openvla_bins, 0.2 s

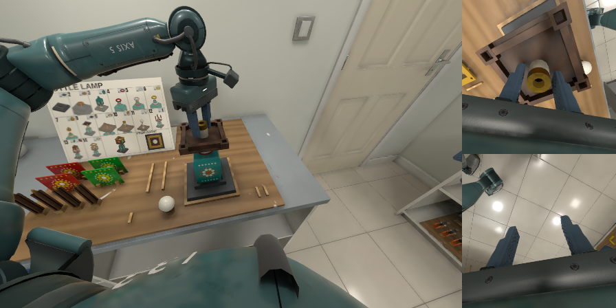R 425 23 273, -1 73 68, 64 -52 56, 63. L -80 -71 419, 0 73 68, -46 61 -65, 40. Base. Head 12 43. Camera 474, 0 -73 -68

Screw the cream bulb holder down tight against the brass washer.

128 128 128 128 128 128 145 128 128 128 128 70 74 93 128 128 128 128 128
